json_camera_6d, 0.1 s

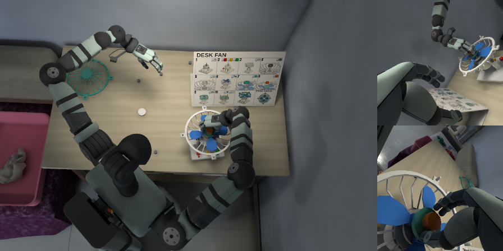R 89 18 1501, -8 37 93, -98 -18 -2, 38, tips 13 14 104, 20 65 105, 5 65 105, -8 33 55. L -150 -241 1449, 31 48 82, -86 -23 46, 53, tips 12 -6 104, 20 -72 105, 5 -72 105, -8 -34 55. Base. Camera 1580, 5 -36 -93
{"right": {"position": [0.089, 0.018, 1.501], "rotation": [-0.156, 0.912, -0.378, -0.984, -0.175, -0.017], "gripper": 0.038, "thumb": [0.013, 0.014, 0.104], "index": [0.020, 0.065, 0.105], "middle": [0.005, 0.065, 0.105], "ring": [-0.008, 0.033, 0.055]}, "left": {"position": [-0.150, -0.241, 1.449], "rotation": [-0.406, 0.848, -0.340, -0.858, -0.227, 0.460], "gripper": 0.053, "thumb": [0.012, -0.006, 0.104], "index": [0.020, -0.072, 0.105], "middle": [0.005, -0.072, 0.105], "ring": [-0.008, -0.034, 0.055]}, "base": [0.000, 0.000, 0.000]}

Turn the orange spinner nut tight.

{"right": {"position": [0.089, 0.019, 1.500], "rotation": [0.326, 0.880, -0.345, -0.942, 0.271, -0.199], "gripper": 0.038, "thumb": [0.012, 0.013, 0.104], "index": [0.020, 0.065, 0.105], "middle": [0.005, 0.065, 0.105], "ring": [-0.008, 0.033, 0.055]}, "left": {"position": [-0.150, -0.241, 1.449], "rotation": [-0.407, 0.848, -0.340, -0.858, -0.227, 0.461], "gripper": 0.053, "thumb": [0.012, -0.007, 0.104], "index": [0.020, -0.073, 0.105], "middle": [0.005, -0.072, 0.105], "ring": [-0.008, -0.034, 0.056]}, "base": [0.000, 0.000, 0.000]}
